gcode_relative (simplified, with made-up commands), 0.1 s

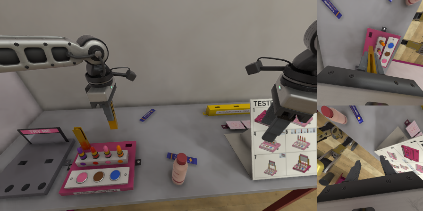R 320 -310 253, 0 0 -100, 79 -62 0, 56. L 478 110 202, 0 0 -100, -100 5 0, 14. Base. Camera 126 -10 493, 79 -9 -60, -12 -99 0

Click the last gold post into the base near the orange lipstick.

T2 G91 G1 X1.2 Y-8.7 Z-19.7 A0.0 B0.0 C0.0 S0.0
